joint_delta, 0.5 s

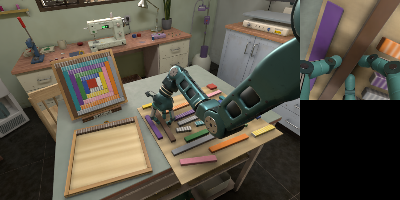R joints 18 18 85 41 -98 101, 489 -56 27, 0 0 -100, -35 -94 0, 31, tips 0 -24 152, 20 12 152, -20 12 152. Torso joints 710. Base. Camera 73 330 583, 64 -48 -60, -64 -76 -7

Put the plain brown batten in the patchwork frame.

R428511571496479600485t500505499i496498499m503498499 B500500500
